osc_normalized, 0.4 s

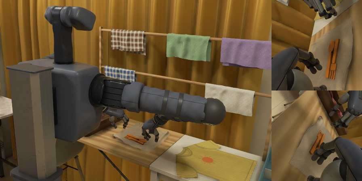R 422 -225 75, 40 -7 -91, 17 99 0, 31, tips 15 24 124, 24 70 125, 6 70 125, -10 40 66, -21 39 59. L 459 -14 81, 39 0 -92, -43 88 -18, 32, tips 15 -23 125, 24 -70 126, 7 -71 125, -10 -40 66, -21 -39 60. Base. Camera -715 -689 680, 86 43 -28, 46 -89 4

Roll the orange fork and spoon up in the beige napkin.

[0.001, 0.048, -0.009, -0.016, -0.130, 0.030, 0.35, 0.000, 0.000, 0.000, 0.000, 0.000, 0.000, 0.000, 0.000, 0.000, 0.000, 0.000, 0.000, 0.000, 0.000, 0.000, 0.010, 0.088, -0.018, 0.164, -0.109, -0.342, 0.34, 0.000, 0.000, 0.000, 0.000, 0.000, 0.000, 0.000, 0.000, 0.000, 0.000, 0.000, 0.000, 0.000, 0.000, 0.000, 0.000, 0.000, 0.000]
